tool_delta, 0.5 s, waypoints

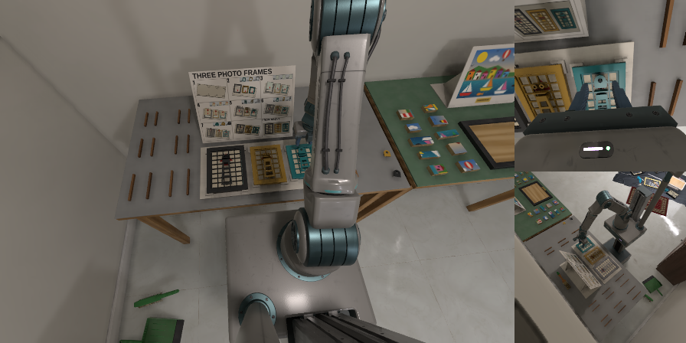R 194 720 519, 0 100 9, 99 -1 11, 43. Base. Head -6 62. Camera 798, 0 88 47, 100 0 0

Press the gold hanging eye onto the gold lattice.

R480692490500495516503 B500500500
